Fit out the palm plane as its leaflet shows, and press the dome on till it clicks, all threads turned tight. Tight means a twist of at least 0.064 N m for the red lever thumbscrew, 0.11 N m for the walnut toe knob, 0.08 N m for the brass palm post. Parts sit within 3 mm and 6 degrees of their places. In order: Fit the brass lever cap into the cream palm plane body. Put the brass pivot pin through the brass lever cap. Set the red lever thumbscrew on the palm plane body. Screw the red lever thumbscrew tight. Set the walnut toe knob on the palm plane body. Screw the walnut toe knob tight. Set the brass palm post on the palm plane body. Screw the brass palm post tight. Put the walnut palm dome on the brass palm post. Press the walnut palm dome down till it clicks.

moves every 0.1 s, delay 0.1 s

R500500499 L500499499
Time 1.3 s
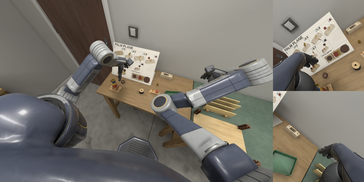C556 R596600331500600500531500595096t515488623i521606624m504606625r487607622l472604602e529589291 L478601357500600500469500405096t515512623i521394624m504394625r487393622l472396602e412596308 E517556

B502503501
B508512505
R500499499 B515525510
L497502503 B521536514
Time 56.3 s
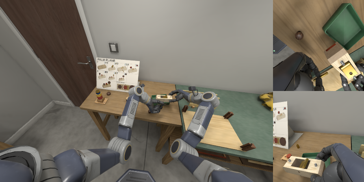C543 R562622364431572510515501599032t515526624i523572625m506573625r490543556l478541551e552620278 L549622348599504488504400501000t518462606i519447608m507456564r490458558l478459552e480617281 E506543

L506498509500500496500
L501499506
L499499503
hold
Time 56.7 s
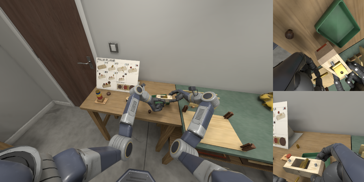C543 R562622363431572510515501599032t515526624i523572625m506573625r490543556l478541551e552620278 L550622351599500488501400501000t518462606i519447608m507456564r490458558l478459552e481615283 E506543

hold
L499500498500499500500
L499500499500498500500
L499500500501496500500
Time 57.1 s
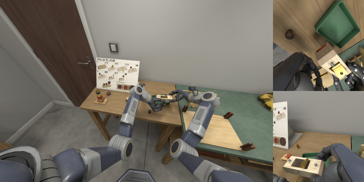C543 R562622363431572510515501599032t515526624i523572625m506573625r490543556l478541551e552620278 L551622351599501490501400501000t518462606i519447608m507456564r490458558l478459552e481615283 E506543

L499500500501494500500
L499499500500493500500
L499499500500493500500
L498500500501494500500
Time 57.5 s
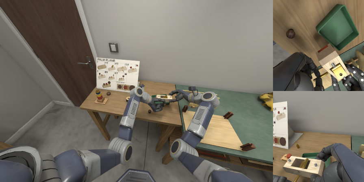C543 R562622364431572510515501599032t515526624i523572625m506573625r490543556l478541551e552620278 L551622352600501499501400500000t518462606i519447608m507456564r490458558l478459552e480617279 E506543

L498500500501494499500
L499499501501494499500
L500500501501495500500
L500500502
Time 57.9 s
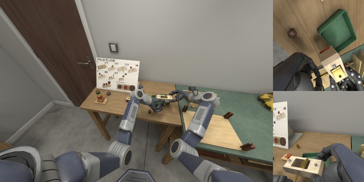C543 R562622364431572510515501599032t515526624i523572625m506573625r490543556l478541551e553620278 L550622353600500508500400499000t518462606i519447608m507456564r490458558l478459552e480619277 E506543

L500499504500499500500
L499499505i501505497r500499500
L499499505
L499499504
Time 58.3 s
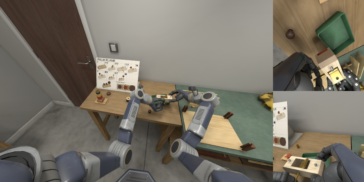C543 R562622364431572510515501599032t515526624i523572625m506573625r490543556l478541551e552620278 L551622356600500509500400499000t518462606i519447608m507456564r490458558l478459552e480618278 E506543

L500499502
hold
L499499499
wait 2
L499499500
hold
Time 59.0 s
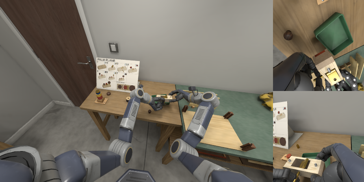C543 R562622364431572510515501599032t515526624i523572625m506573625r490543556l478541551e552620278 L551622357600500509500400499000t518462606i519447608m507456564r490458558l478459552e481617279 E506543

L499500501501500500500
hold
hold
L500499499
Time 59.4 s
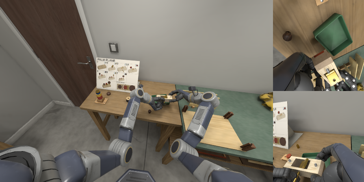C543 R562622364431572510515501599032t515526624i523572625m506573625r490543556l478541551e552620278 L551623357600500509501400498000t518462606i519447608m507456564r490458558l478459552e481617279 E506543

hold
L499499499
Lt500498500i501503498
Lt500499500i500501499
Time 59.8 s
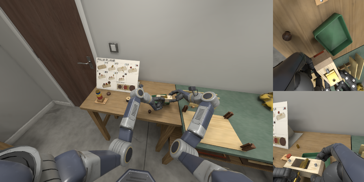C543 R562622364431572510515501599032t515526624i523572625m506573625r490543556l478541551e552620278 L551623357600500509501400498000t518462606i519447608m507456564r490458558l478459552e481617279 E506543

Lt500501500i500499500
Lt500502500i500498500
Lt500504500i500496500
Lt500505500i499495500
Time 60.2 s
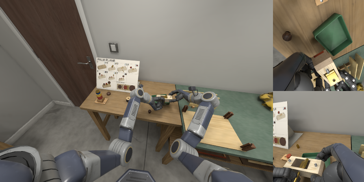C543 R562622364431572510515501599032t515526624i523572625m506573625r490543556l478541551e552620278 L551623357600500509501400498000t518464606i519445608m507456564r490458558l478459552e481617279 E506543

Lt500509501i499490500m500501505r500502503l500500502
L497499498t500506501i499492500m500501507r500502504l500501503
L495499497t500503500m499501507r500503504
L491499495m499500505r500502503l501503504
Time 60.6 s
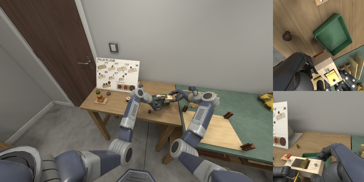C543 R562622364431572510515501599032t515526624i523572625m506573625r490543556l478541551e552620278 L550623357600500509501400498010t518472607i518436608m507457569r490460561l478459554e480618279 E506543

L487499493r500500502l501502503
L486500492m500500502r500500502l501501503
L487499493
L490499495r500500502l500500502
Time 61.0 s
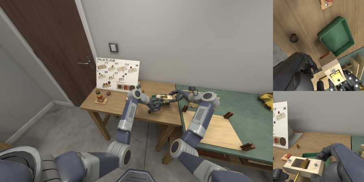C543 R562622364431572510515501599032t515526624i523572625m506573625r490543556l478541551e553620278 L545623355600501509501400498010t518471607i518435608m506457573r490461564l479461558e478620276 E506543

L493499497
Lr500499501
Lr500499501
hold
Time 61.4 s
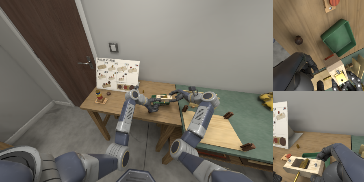C543 R562622364431572510515501599032t515526624i523572625m506573625r490543556l478541551e552620278 L543623354600500509501400498010t518471607i518435608m506457574r490460566l479461559e477621276 E506543

hold
Lt500501501i499498502
Lt500507509i498491511
Lt501518517i497476517
Lt499531516i498468513
Lt498531508i500474505
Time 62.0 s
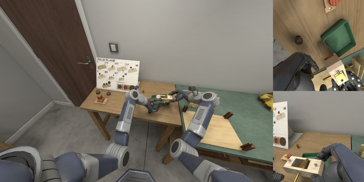C543 R562622364431572510515501599032t515526624i523572625m506573625r490543556l478541551e553620278 L543623354600500509501400498041t518490623i514410625m506457574r490460566l479461559e477621276 E506543

Lt498522500i501487499
Lt498511497i501494498
Lt499504499
hold
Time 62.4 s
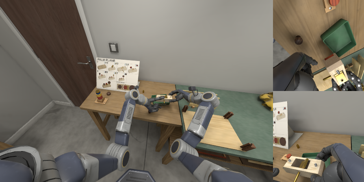C543 R562622364431572510515501599032t515526624i523572625m506573625r490543556l478541551e553620278 L543622354600500509501400498068t516512623i515399625m506457574r490460566l479461559e477621276 E506543

hold
hold
L499499498501501500500t500498501i499500500
L499497497503502502500t500487501i500508500
L498494495506504504500i500511500
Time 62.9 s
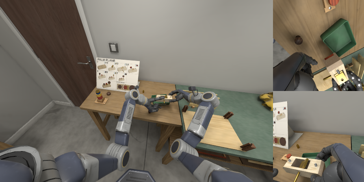C543 R562622364431572510515501599032t515526624i523572625m506573625r490543556l478541551e553620278 L543622353600502507502400497064t515508624i515401626m506457574r490460566l479461559e477621276 E506543

L498490492512509508500t500488500i500510499
L499488490517513512500t500489500i500510500
L499487490520515514500t500487500i500512500
L500489489522516516500t500487500i500513500
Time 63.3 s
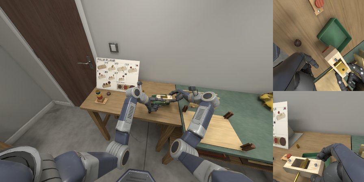C543 R562622364431572510515501599032t515526624i523572625m506573625r490543556l478541551e553620278 L543618349597521490517407467036t515489625i515419626m506457574r490460566l479461559e477620278 E506543

L500490489523517516500t500489500i500512500
L500491489523517516500t500491500i500512500
L500492490523517516500t500491500i500512500
L501493489523517516500t500491500i500511500
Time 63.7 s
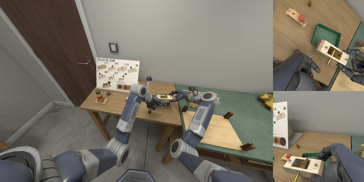C543 R562622364431572510515501599032t515526624i523572625m506573625r490543556l478541551e552620278 L543616345586547479524427436019t515479625i515432626m506457574r490460566l479461559e476619280 E506543

L501494488523516516500t500490500i500506500
L502495487523516516500t500499499
L503495487522517516500t500495498i501507498m500500499r500500498l500499499
L503496487522517516500t500496500i500501500m500499501r500499500l500499500
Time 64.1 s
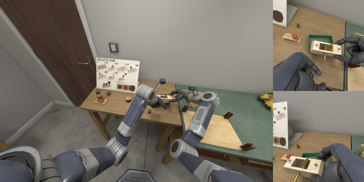C543 R562622364431572510515501599032t515526624i523572625m506573625r490543556l478541551e552620278 L543615340565573481518461410009t515472624i516439625m506457574r490460566l478461559e475619281 E506543

L503497489523517516500t500498501r500500501
L504498492523517516500t499498501r500500501
L505499498522516516500t500499500i500502500
L505499502522516516500t500498500i499500500
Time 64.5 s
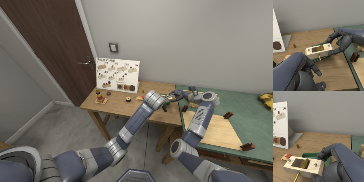C543 R562622364431572510515501599032t515526624i523572625m506573625r490543556l478541551e552620278 L544615338538592499495501400005t515468624i516440626m506456575r490460566l478461559e473620281 E506543

L505500505523517516500i500499500
L504501507523517516500i500499500
L503501507523517516500
L503502507522516515500
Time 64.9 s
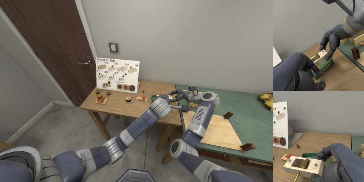C543 R562622364431572510515501599032t515526624i523572625m506573625r490543556l478541551e552620278 L545615342520596522469527409005t515467624i516439626m506456575r490460566l478461559e470621281 E506543

L503504508521515514500
L502504509519514513500
L501503507514510509500
L500502505508506505500
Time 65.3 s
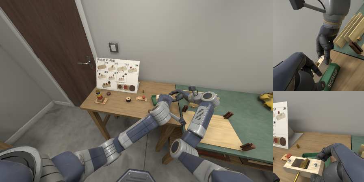C543 R562622364431572510515501599032t515526624i523572625m506573625r490543556l478541551e552620278 L547617347509589545446542427005t515467624i516440626m506456575r490460566l478461559e465623280 E506543

L500501502504503502500
hold
L499500499500500500500
hold
hold
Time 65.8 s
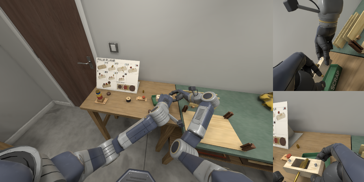C543 R562622364431572510515501599032t515526624i523572625m506573625r490543556l478541551e552620278 L547617347508588548443543430005t515467624i516440626m506456575r490460566l478461559e464623280 E506543

L499502499
L498506500
L497510500
L498510500
L499507501
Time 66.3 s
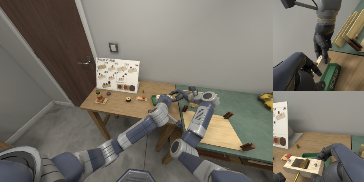C543 R562622364431572510515501599032t515526624i523572625m506573625r490543556l478541551e552620278 L546621348508588548443543430005t515467624i516440626m506456575r490460566l478461559e463624279 E506543

L499503503
L499500504
L499499503
L499499503
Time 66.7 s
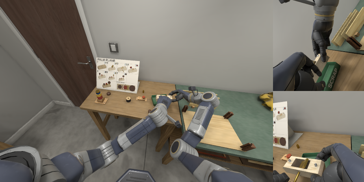C543 R562622364431572510515501599032t515526624i523572625m506573625r490543556l478541551e552620278 L546622350508588548443543430005t515467624i516440625m506456575r490460566l478461559e463624279 E506543

L500499504
L500500504
L499500503
L499499503i500499500
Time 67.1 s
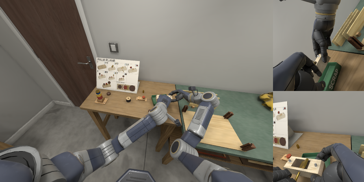C543 R562622364431572510515501599032t515526624i523572626m506573625r490543556l478541551e552620278 L547622352508588547443543430004t515467624i516440625m506456575r490460566l478461559e463624280 E506543

L500499504
L500499504
L499499503
L499499503
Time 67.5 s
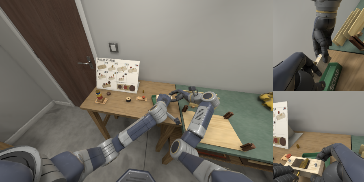C543 R562622364431572510515501599032t515526624i523572626m506573625r490543556l478541551e552620278 L547622353508588548443543430005t515468625i516439625m506456575r490460566l478461559e464623281 E506543

L499500503
L500500503
L500499502
hold
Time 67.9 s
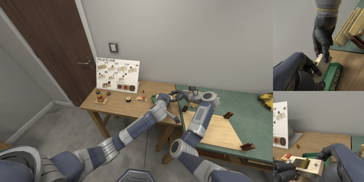C543 R562622364431572510515501599032t515526624i523572626m506573625r490543556l478541551e552620278 L547622355508588548443543430005t515468625i516439625m506456575r490460566l478461559e464623282 E506543

hold
L499497496
L498496493
L498494488
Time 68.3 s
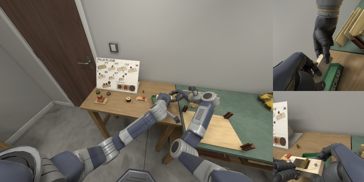C543 R562622364431572510515501599032t515526624i523572626m506573625r490543556l478541551e552620278 L547622354508588548443543430005t515468625i516439625m506456575r490460566l478461559e464623281 E506543

L498493486
L498494488
L498496491
hold
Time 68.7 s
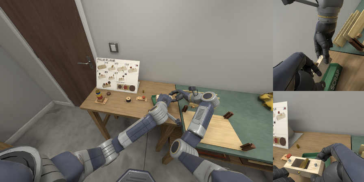C543 R562622364431572510515501599032t515526624i523572626m506573625r490543556l478541551e552620278 L546619350508588548443543430005t515468625i516439625m506456575r490460566l478461559e464624280 E506543

Rt504535485m500482494 L499499498
hold
hold
Lt500501500i500497501
Lt499510502i500492502m499500508
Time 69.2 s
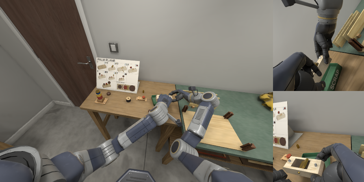C543 R562622364431572510515501599032t515526624i523572625m506572625r490543556l478541551e552620278 L546619349508588548443543430005t515468625i516439625m506456575r490460566l478461559e464624280 E506543

Lt500522502i501478503m498489532
Lt500536500i506464500m498460547
Lt501535497i505472499m500446540
Li506483497m502456517
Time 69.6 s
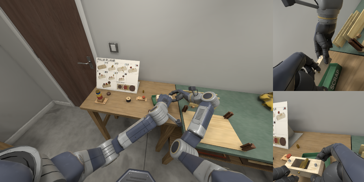C543 R562622364431572510515501599032t515526624i523572626m506572625r490543556l478541551e552620278 L546619349508588548443543430059t515496627i519409628m504434617r490460566l478461559e464624280 E506543

Lt500511497i504489497m502478502
Lm501487499
hold
hold
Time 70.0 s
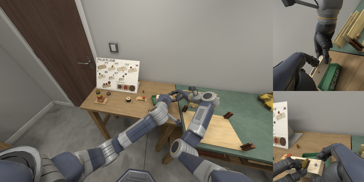C543 R562622364431572510515501599032t515526624i523572626m506572625r490543556l478541551e552620278 L546619349508588548443543430096t515512623i524395625m506397625r490460566l478461559e464624280 E506543

hold
R493501499 L494496505498499499500t500490501i500505501m500506500
R485504498t504534486i499482495m499483494 L488494513496497499500t500483501i500512501m500512500
R474508498 L478492526492493499500i500513501m500512500
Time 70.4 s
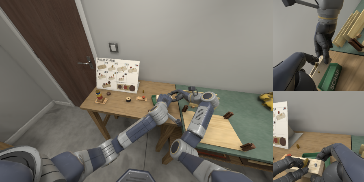C543 R560622364431572510515501599032t515526624i523572626m506572625r490543556l478541551e551621276 L545618351508588546444542428094t515507624i524398625m506397625r490460566l478461559e464623282 E506543

R464513498500501501500t503533487m499484494 L468492539488489500500t500487500i500511500m500512500
R457516498 L463494546486488499500t500486500i500511500m500512500
R454516498501501501500 L461498549484487499500t500485500i500511500m500512500
R453516498501501501500 L461505548484486499500t500493500i500511500m500512500
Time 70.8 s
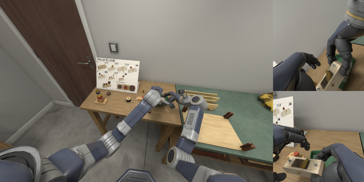C543 R544629363431571511516501599032t515525624i523572625m505572625r490543556l478541551e545626267 L531617368502596529457527414059t515488624i524414626m506414625r490460566l478461559e466615292 E506543

R454517497501501502500t504532487i499483495m500484495 L464512544485487499500t500497500i500511500m500511500
R454517497501501502500 L471525535487489499500t500498500i500505500m500505500
R454517497501501501500t504532488 L479533526489490499500i500504500m500504500
R457517498501501501500 L487530514493493499500t500501500i500501500m501500500
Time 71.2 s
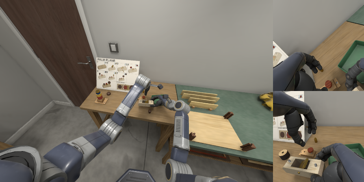C543 R524637363430570513517500598032t515525624i524572625m506572625r490543556l478541551e542629257 L518625386500600506475506403042t515482624i524425626m506425625r490460566l478461559e467607301 E506543

R462516498501501501500 L494520506497496500500t500495499i499505499m500504499r500500499
R473515498 L498510501t500498500i500501500m500501500r500501500
R484514498 L500502499t500495500i500503500m500503500r500500499
R493512498500501501500 Lt500501500i500499500m500499500r500500501
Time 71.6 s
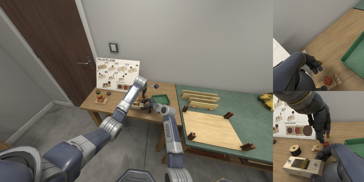C543 R510644363429569514518499598032t515525624i524572625m506572625r490543556l478541551e542630254 L515633389500600501480501402036t515479624i524428625m506427625r490460566l478461559e467607301 E506543

R498508499 Lt500501500i500499500m500499500
R501504499
R501502499
hold
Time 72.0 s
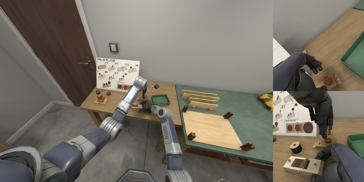C543 R508647363429569515519499598032t516525624i524572625m506572625r490543556l478541551e542630253 L515633389500600502480502402037t515479624i524427625m506427625r490460566l478461559e467607301 E506543

hold
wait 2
L501499500
hold
hold
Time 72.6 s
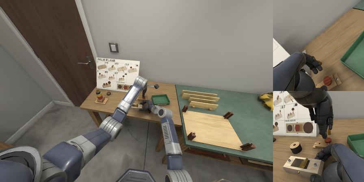C543 R508647363429569515519499598032t516525624i524572625m506572625r490543556l478541551e542630253 L516633389500600502480502402037t515479624i524427625m506427625r490460566l478461559e467607301 E506543

hold
L500503499t500499500i500501500r500500499
L500507499t500494500i500503500m500503500r500500498l501500499
L501512500499500500500t500499500i500501500m500501500r500500499l501500500
L501516500t500495499i500503499m500503499r500500499l500500499
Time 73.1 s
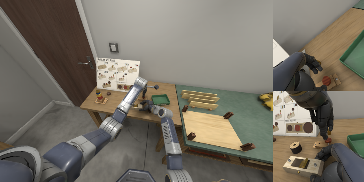C543 R508647363429569515519499598032t516525624i524572625m506572625r490543556l478541551e542630253 L516636389500600501480501402032t515476624i524429625m506428625r490460565l479460559e467607301 E506543

L500516499t500501500i500501500m500501500r500500501l500500501
L500514499
L500509499
L500505499t500498500i500503500m500503500
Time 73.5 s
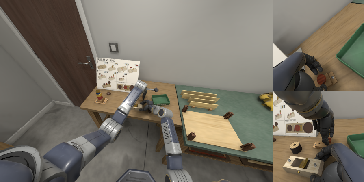C543 R508647363429569515519499598032t516525624i524572625m506572625r490543556l478541551e542630253 L516642389500600501480501402032t515476624i524430625m506429625r490460566l479461560e467608300 E506543

Lt500497500i500505500m500504500
Li500505500m500504500
Lt500497500i500505500m500504500
Li500505500m500504500
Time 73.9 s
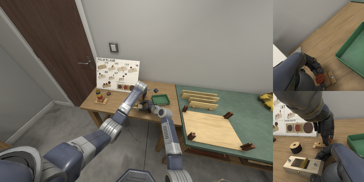C543 R508647363429569515519499598032t516525624i524572625m506572625r490543556l478541551e542630253 L516643389500600501480501402023t515473624i524436625m506435625r490460566l479461560e467609300 E506543

Lt500497500i500505500m500504500
Lt500502500i500506500m500504500
L499500499500501500500t500499500i500501500m500501500
Lt500493499i499502499m500502499r500500498l500500499
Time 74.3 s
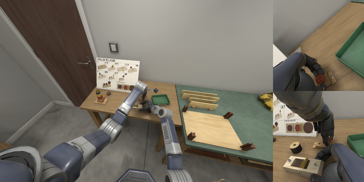C543 R508647363429569515519499598032t516525624i524572625m506572625r490543556l478541551e542630253 L516643389500600501479501402021t515475624i524440626m506437625r490460566l479461560e467609300 E506543

Lt501486497i499503498m500503498r500500497l500500497
Li499505498m500504498l501500497
L500499499t501487497i499507498m500506498r500500497
L500497499m500507498r500500497l501499498
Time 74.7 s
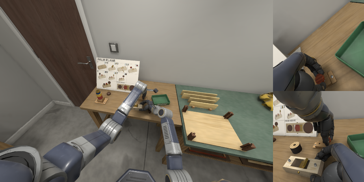C543 R508647363429569515519499598032t516525624i524572625m506572625r490543556l478541551e542630253 L516643389500600501479501402018t516471624i524439625m506436625r490460563l479460557e467609300 E506543

L500494499l500500498
L498490498499499499500r500500497l500500498
L494487495498497496500l500500498
L486487489496493491500r500499497l500499498
